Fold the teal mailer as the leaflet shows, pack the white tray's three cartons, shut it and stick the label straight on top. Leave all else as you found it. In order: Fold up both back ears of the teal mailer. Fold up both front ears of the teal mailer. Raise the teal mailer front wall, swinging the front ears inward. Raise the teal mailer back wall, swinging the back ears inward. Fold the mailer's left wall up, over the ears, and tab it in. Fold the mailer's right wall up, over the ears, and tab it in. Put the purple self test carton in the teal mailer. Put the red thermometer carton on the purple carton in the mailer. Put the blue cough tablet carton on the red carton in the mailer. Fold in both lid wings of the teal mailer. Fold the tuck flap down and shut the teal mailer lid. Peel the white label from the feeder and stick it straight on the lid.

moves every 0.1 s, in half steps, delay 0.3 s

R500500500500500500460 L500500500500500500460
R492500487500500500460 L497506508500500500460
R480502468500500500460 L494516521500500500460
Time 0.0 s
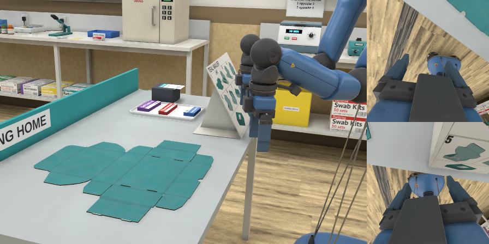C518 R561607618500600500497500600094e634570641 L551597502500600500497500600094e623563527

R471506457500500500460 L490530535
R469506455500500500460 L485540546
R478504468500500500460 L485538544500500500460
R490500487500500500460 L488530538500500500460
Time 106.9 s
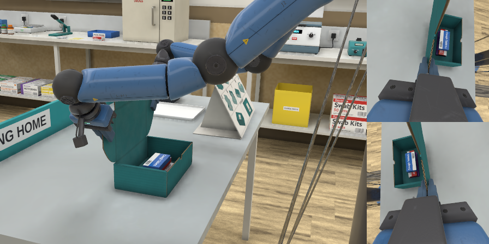C518 R475597577480573435405501531007e561555584 L453597508523573564595499468006e518538465

R511498493500538500500 L514500498500460500500
R509500493500538500500 L510500501500460500500
R507500493500538500500 L510500503500462500500
R507500491500538500500 L510500503500462500500
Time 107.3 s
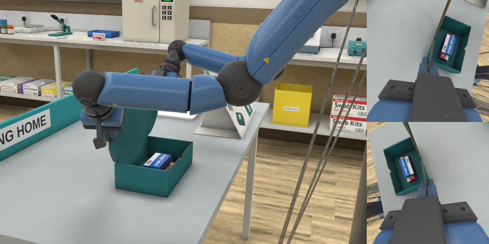C518 R477597576463573443416501555007e572560579 L456597508505573568600500494006e532550464

R507500491500538500500 L512500503500462500500
R509500489500536502500 L513500505500462500500
R507500489500536502500 L513500505500462502500
R505500489500538500500 L511500507500462502500
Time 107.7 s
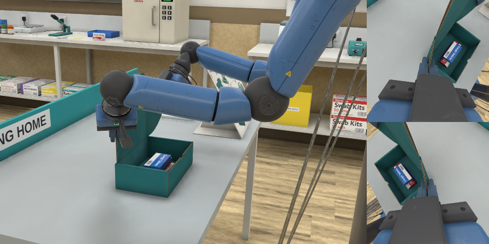C518 R479597574448574456436501577007e584564573 L458597508484573566597499524007e547558464

R505500489500538500500 L511500507500462500500
R505500487500536500500 L509500509500464500500
R503500488500536500500 L509500509500464500500
R501500488500536500500 L509500509500462500500
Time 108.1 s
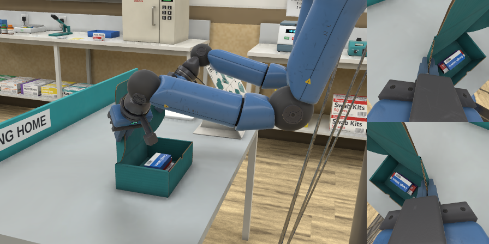C518 R480597572438573473460500592007e594565569 L460597509465573558586500551006e560562464

R501500488500536500500 L509500509500462500500
R501500488500538500500 L507500511500464500500
R501500488500536500500 L505500511500464500500
R498500486500536500500 L505500511500464500500
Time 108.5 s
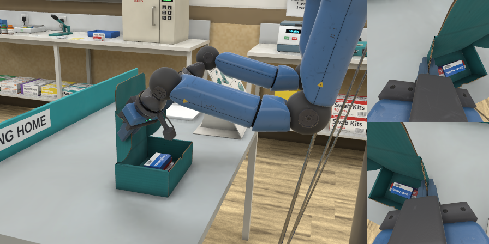C518 R481597570432573492488500599007e600565568 L462597510449573546567500574006e569564464

R497500488500538500500 L505500511500464500500
R499502488500534502500 L505502511500464502500
R507506489501522512500 L513506505505476511500
R517510492507510523500 L520512498509490525500
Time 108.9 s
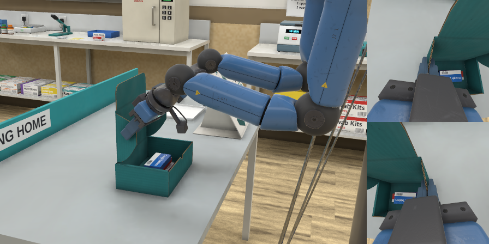C518 R481597567433573512517500598007e600565567 L464597512438573529543500590006e573565465

R525514491510502531500 L525516493510498531500
R525516491510500533500 L525518491512500533500
R523518493512500535500 L523520491512500535500
R519520494512500535500 L521522491510500535500
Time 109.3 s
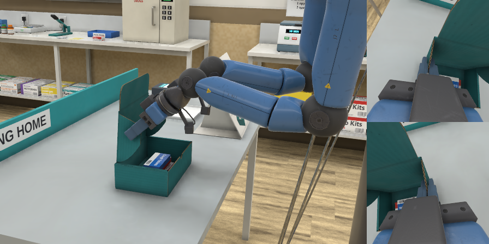C518 R482598565429565526535500594007e602565568 L466598513427565519525500597006e579565463

R513518494507500527500 L515520494509500527500
R510512497504500520500 L512516497508500519500
R508510497506500515500 L508514497506500515500
R510510497506500515500 L510514497506500515500
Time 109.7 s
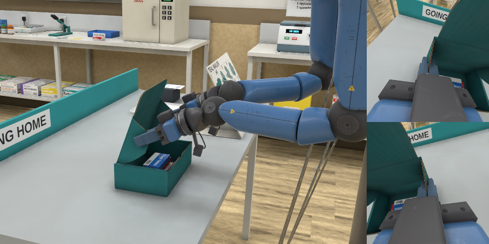C518 R488602563414542531535502594007e612564572 L471602512412542524525499597006e590565457

R508510499504500516500 L507514495506498515500
R506510497504500514500 L508514497506500513500
R506510497504502514500 L505514495504500514500
R506510497506500513500 L506514497504498514500
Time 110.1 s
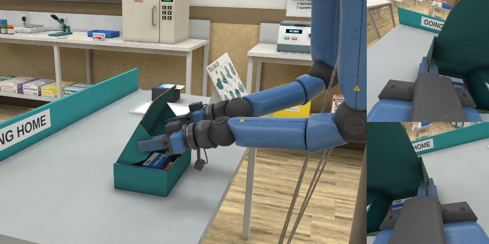C518 R490605562409528532534503594007e613564573 L474604511407527526526498596006e592565455

R504508500506500513500 L506514497505498511500
R504508498504500514500 L504514498505500511500
R502506498503500510500 L502510498503502508500
hold
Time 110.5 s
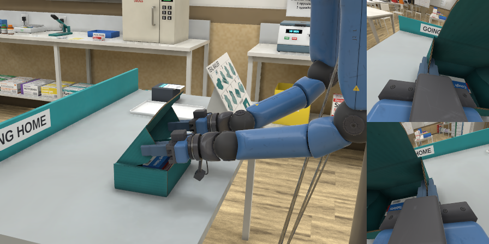C518 R492607562407516533534503594007e612564573 L475607511405515526526497596006e592565455

hold
L500500500500500500500
hold
hold
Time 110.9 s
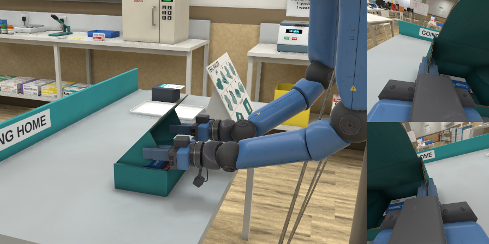C518 R492608562406509533534504594007e610565572 L476608511404508528527497596006e591565456

hold
hold
L500500500500500500511
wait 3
R500498500
L498498498
L502498496498500500500
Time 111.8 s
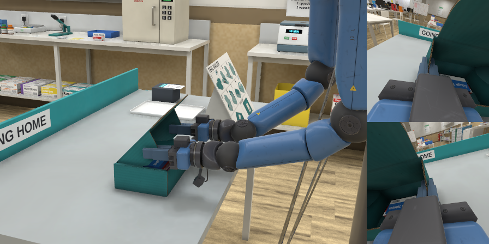C518 R492608562406509533533504594007e610565572 L476608511404508528528496596009e591565456

L507498495496502500500
L523498489496504500500
L545498485
L560490483496500500534
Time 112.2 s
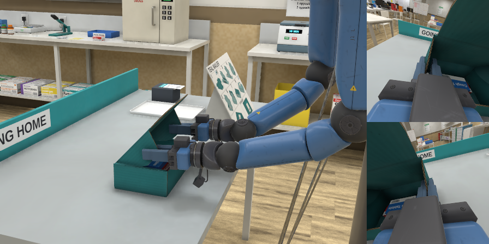C518 R492608562406509533533504594007e611565573 L476608510404509528528497596018e591565456

L571482486490500499500
L568474492481502496500
L553466504475504495500
L542462513471504495500
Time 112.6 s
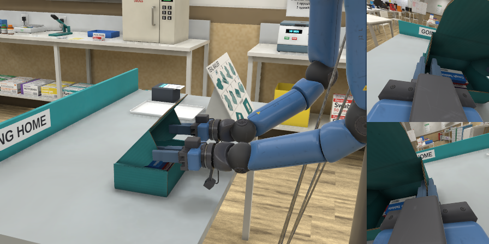C518 R492608562406509533533504594007e611565573 L485608508405510529529500596017e598563450

L538460516467506494500
L533458520465508492500
L529454525463510492500
L526450529459512491500
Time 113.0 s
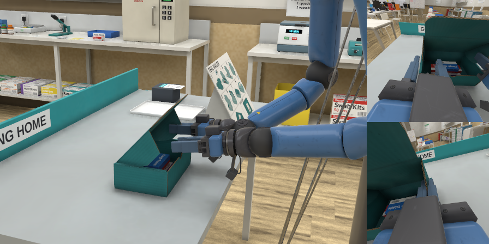C518 R492608562406509533533503594007e611565572 L498600508406518529532516594050e605560438

L522448534456514489500
L515448539456516489500
L509450539456518489500
L501452542458520489500
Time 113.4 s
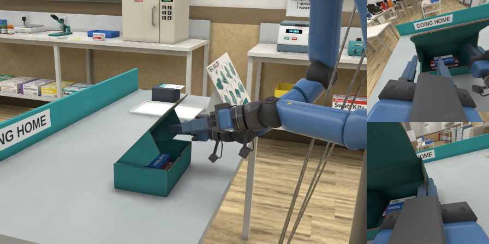C518 R492608562406509533533503594007e611565573 L505590513410532528540539583051e603558432

L495454545458520489500
L491456545458522489500
L487460546460524489500
L483464544462526488500
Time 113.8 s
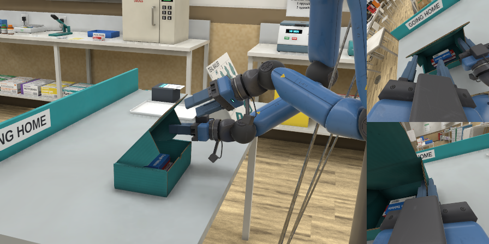C518 R492608562406509533533503594007e611565573 L507579522417549527554558561051e596561438

L479468543464526486500
L477476543464528486500
L477480543466528486500
L474486539468528486500
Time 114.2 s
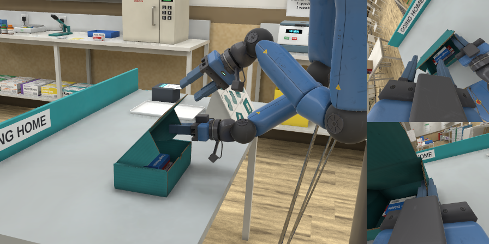C518 R492608562406509533533503594007e611565573 L504570532427564524568567530051e586565456

L472494538468530486500
L470508536472528487500
L471522530480524488500
L472536519489514493500
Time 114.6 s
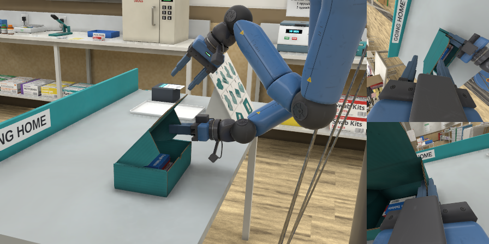C518 R492608562406510533533503594007e611565573 L499565542440577520578562497051e573564475

L475540509
L486528504
L494510501
L498502500
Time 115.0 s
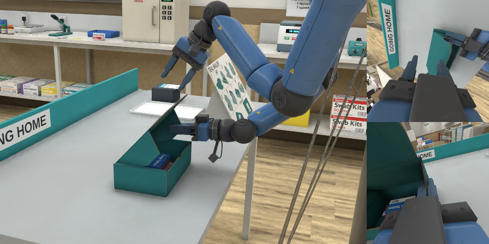C518 R492608562406510533533503594007e611565573 L492570548450585516581553474051e565560484

hold
hold
L515516494500500498500
L531530490498500496500
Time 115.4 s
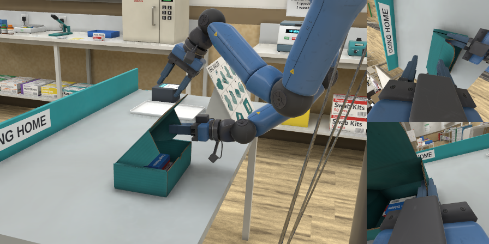C518 R492608562406509533533503594007e611565573 L490574549449585516581553474051e564560484

L529536491497500492500
L519538494497500488500
L510544497496500486500
L504550498494500487500
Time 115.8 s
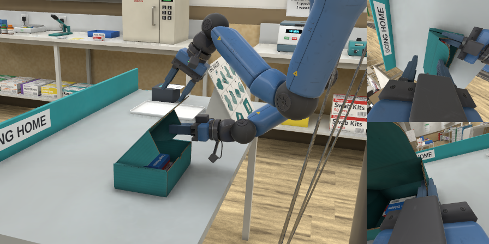C518 R492608562406509533533503594007e611565573 L494578547451586515582551474051e567561482

L502552498494500487500
L502552500496500486500
L494546501496500486500
L486536504497500488500
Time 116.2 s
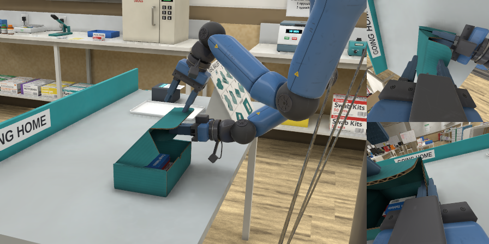C518 R492609562406509533533503594007e610565572 L496587547460591513586542472051e567562481

L485526506497500490500
L486516504497500494500
L500502500
L512486497
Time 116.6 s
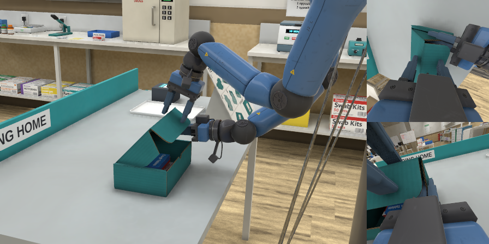C518 R492609562406509533534503594007e611565572 L494595547469594510590533471051e564561483

L508474497502500502500
L498470500502500504500
L492478503
hold
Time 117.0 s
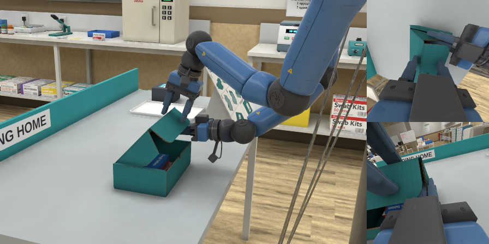C518 R492608562406509533533503594007e611565572 L495594547470595509591531471052e563560484

hold
hold
R502500500500500502511 L500500500
hold
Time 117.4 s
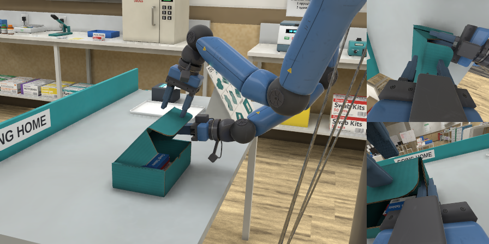C518 R492608562406510533534503594007e611565572 L494591547469595510590532471052e562560484

hold
hold
hold
hold
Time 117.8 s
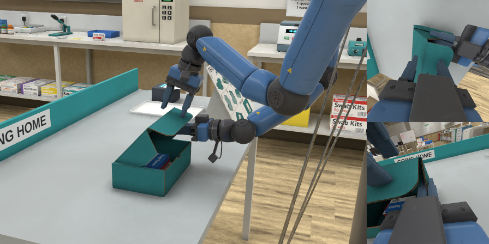C518 R492608562406509533534503594007e610565572 L494591547469595510590532471052e562560484

R502498500
R508498499502496500500
R518498496504494500500
R537496490
R554496484502498498500
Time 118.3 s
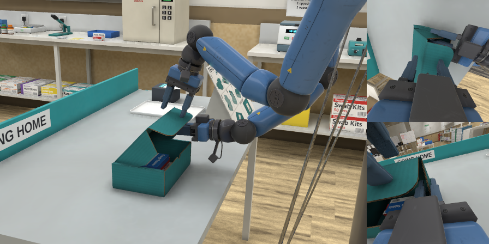C518 R492608562406509533534503594018e611565573 L494591547469595510590533471052e562560484

R564494480497498494500
R564496482493496489500
R549502492487494475500
R532506502480490464500
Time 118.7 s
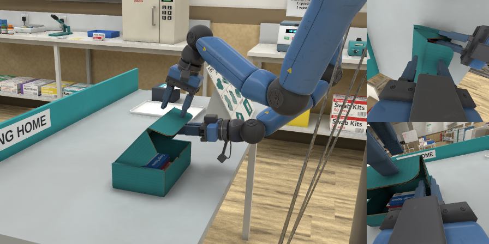C518 R500608560405509531531501595018e616563577 L494591547469595510590532471051e562560484

R519506510478490464500
R512504515478490466500
R506504517480490468500
R500502518483492474500
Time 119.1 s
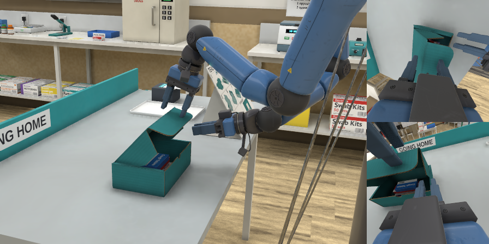C518 R511608558407529524527506596018e626560586 L494591547469595510590533471052e562560484

R496502519483492476500
R494502519483492476500
R490502521481494476500
R486504522481492474500
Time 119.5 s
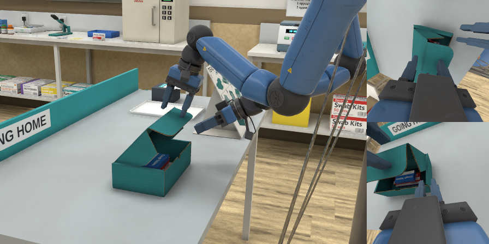C518 R513609562416553512523514596018e635557580 L494591547469595510590533471051e562560484

R481504524479490472500
R470504532472488469500
R456506537468488468500
R442506539468486468500
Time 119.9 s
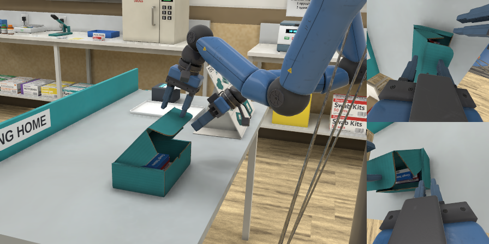C518 R511609567427568499522524595018e633559568 L494591547469595510590533471051e562560484

R430508536468486466500
R417510534468486466500
R413512528470486469500
R416510518475488475500
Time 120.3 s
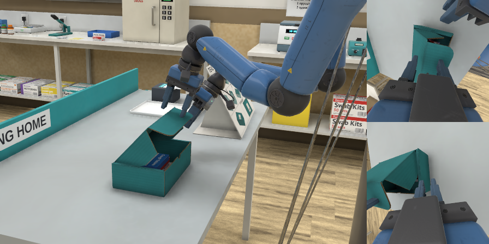C518 R501610575446581476520540589018e609565565 L494591547469595510590533471051e562560484

R420510507480488480500
R428512502484490484500
R439512499486492486500
R457508497491496489500
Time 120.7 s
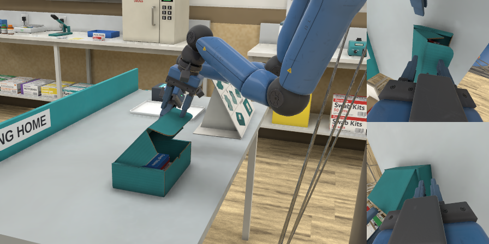C518 R483613581469582453522555581018e575561578 L494591547469595510590532471052e562560484

R480504498495498495500
R494502499
hold
hold
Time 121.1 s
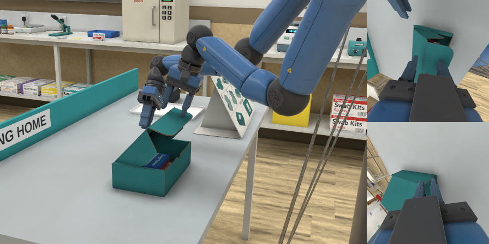C518 R469615581481579442523561576018e552549586 L494591547469595510590532471052e562560484

hold
hold
hold
hold
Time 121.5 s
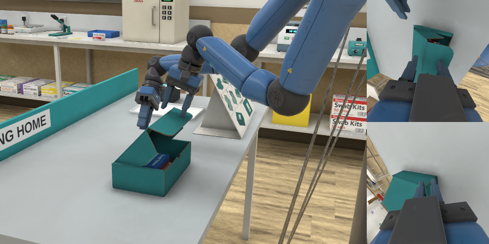C518 R468615580482579441524561575018e551548587 L494591547469595510590533471051e562560484

R500500500
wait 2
R494512481500500500482
R489524461
R486530451
R486530447
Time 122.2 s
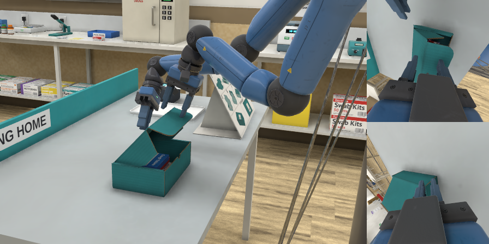C518 R468616580482579441524561575018e551548587 L494591547469595510590533471051e562560484

R490528447 L498500500
R493524455 L496500500
R498518466 L494500503
R503512477 L496504502
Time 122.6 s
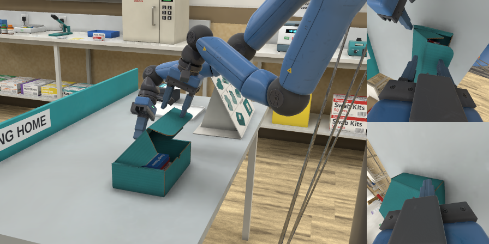C518 R465623569482579441524561575000e547547583 L494591547469595510590532471052e562560484

R505508489 L504522498500502498500
R504502498 L511540495
L504540500500500498500
L490532503
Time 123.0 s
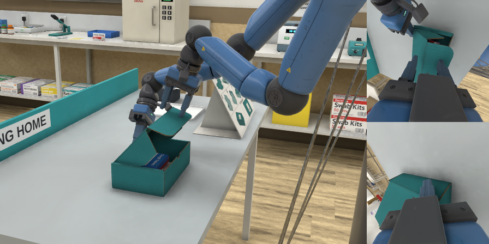C518 R465626562481579442524561575000e546547580 L493591548469595510590532471051e562560485

L485524506500500502500
L487522506501500506500
L494524503503500512500
L502524500506500517500
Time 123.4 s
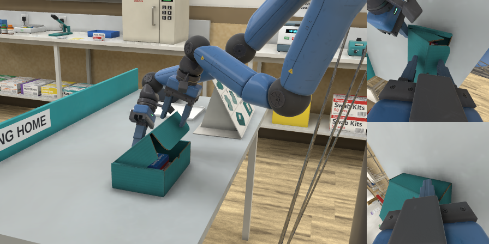C518 R465626562481579441524561575000e547547580 L493599547471595510591530471052e563560484

L508524497509500523500
L510526497509500525500
L508526499509500525500
L506520499509500525500
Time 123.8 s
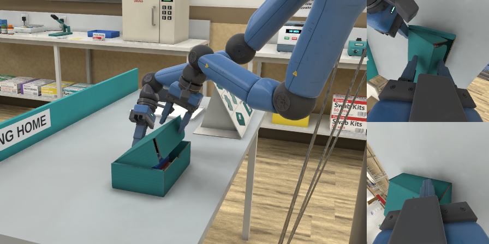C518 R465626562482579441524561575000e547547580 L493604548462592512587539471052e565561481

L506518499507500521500
L504518500506500517500
L504516500506500513500
L502514500503500508507
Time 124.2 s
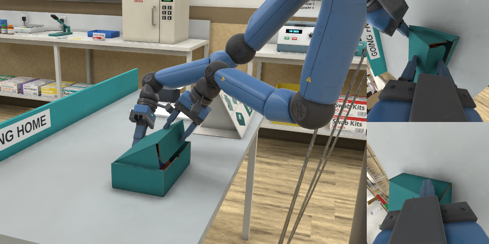C518 R465626562482579441524561575000e547547580 L495609547447583517579556474052e573564474

L500512500497500492500
L498510500491500477511
L500506500490500469500
L506502497490500465500
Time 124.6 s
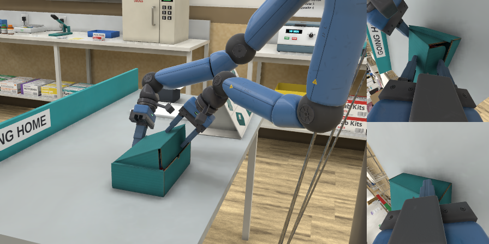C518 R465626562482579441524561575000e547547580 L496612547441578519574562476053e577565470

L508498497488500465500
L510498497488500465500
L512502497488500467500
L512506497490500469500
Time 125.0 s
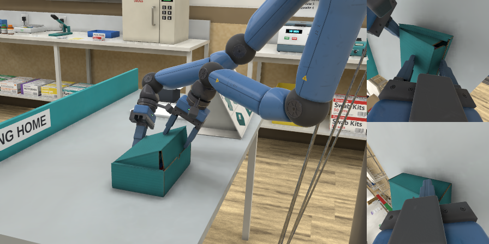C518 R465626562482579441524561575000e547547580 L497612547461591513587542472064e571563476

L510512497490500469500
L508514497491500473500
L504510498494500485500
hold
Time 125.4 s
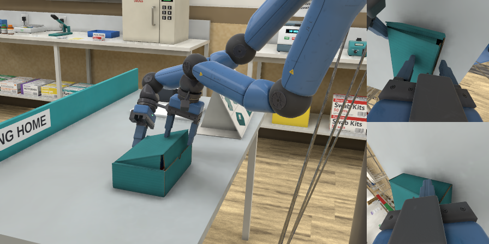C518 R465626562482579441524561575000e547547580 L499613546483598506594518470064e563560483

hold
hold
L500504500500500498500
L502508500
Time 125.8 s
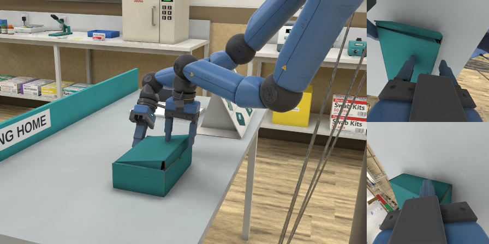C518 R465626562482579441524561575000e547547580 L500614546493600502595507469064e559558487

L502510498500500496500
L502512498
L500512500
L500512500
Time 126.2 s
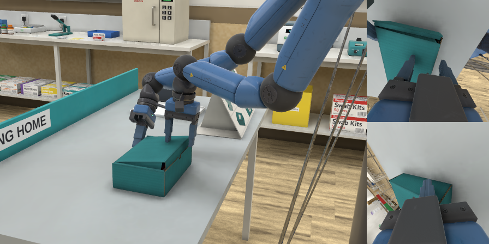C518 R465626562482579441524561575000e547547580 L500615546494600502595506469064e558558487

L500512500
L500512500
L500510500
hold
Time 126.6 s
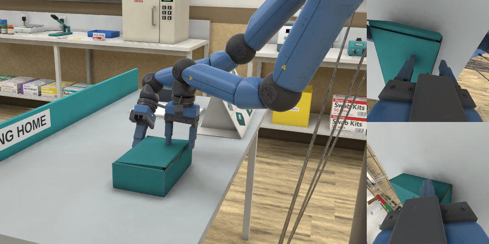C518 R465626562482579441524561575000e547547580 L500618545495600502595505469064e558558487

hold
hold
R498482514 L498474500
R498462530 L494446499500498500460
R499446540 L471432495508488501460
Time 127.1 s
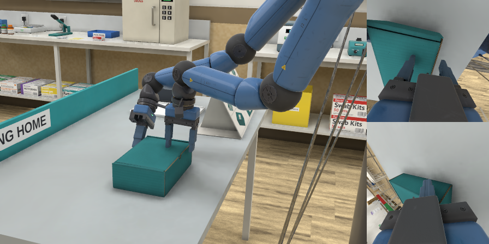C518 R465626562482579441524561575000e547547580 L500619545495600502595505469064e558558487

R505434542500502500524 L446430490518478502460
R508418533496506502500 L424430487525472503460
R509408521495510505500 L414436484529468503460
R511398507489516509500 L409438482530466502500
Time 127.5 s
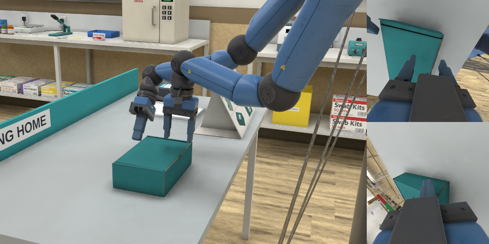C518 R465619568482579441524561575000e549548582 L497610545495600504596506473054e557558486

R512390497485524512500 L409436482530466502500
R513388492484528514500 L409434482530466502500
R511392493482528514500 L412436484529466503500
R509410493485522512500 L422446485525470503500
